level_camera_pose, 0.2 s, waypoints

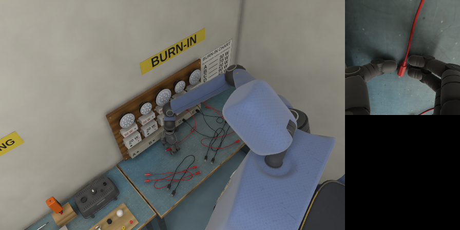R -140 1423 999, -10 99 -5, 69 3 -72, 21, tips 0 -23 158, 15 20 157, -15 22 160. Base. Camera 1424, -6 73 68, 100 8 0
R465856500490599495569503428021t500500500i500500500m500500500 B500500500

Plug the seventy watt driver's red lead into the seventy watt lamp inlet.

R465857500489599495569504428016t500503500i500495503m500496500
